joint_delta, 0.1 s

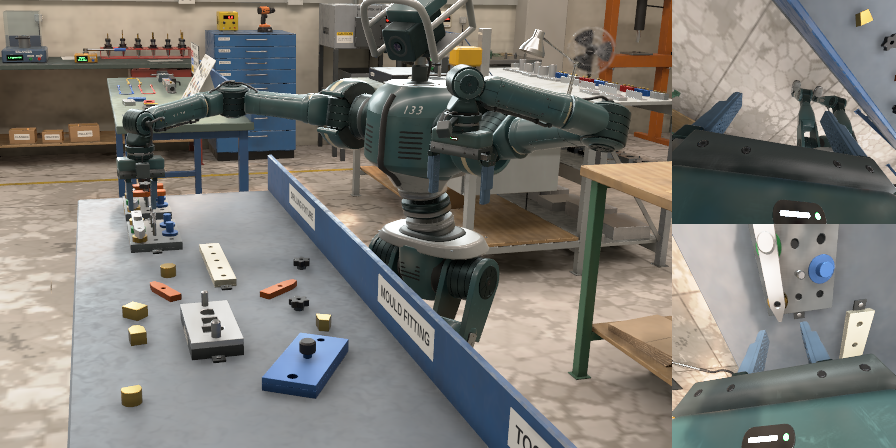R joints 99 64 -106 70 -83 84 -60, 504 -488 123, 1 0 -100, -91 41 -1, 45. L joints 148 77 -123 117 -69 105 -140, 339 359 284, 0 0 -100, 0 -100 0, 110. Torso joints 445. Base. Camera 1629 1293 666, -69 -67 -27, -70 71 2

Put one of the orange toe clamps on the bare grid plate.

R490440510502504496525500 L500500500499500500500500 B500500500
